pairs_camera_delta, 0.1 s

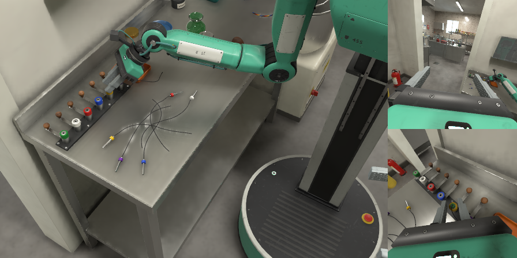R -259 -135 1216, -70 61 36, -33 -73 60, 27. L 247 109 522, -98 -10 17, 18 -76 63, 110. Camera 1782, 0 -62 -78

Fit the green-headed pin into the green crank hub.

R: position x=+0 y=+0 z=+0 rotation rx=+0.0 ry=-0.3 rz=-0.4 grip=-27 | L: position x=+0 y=+0 z=+0
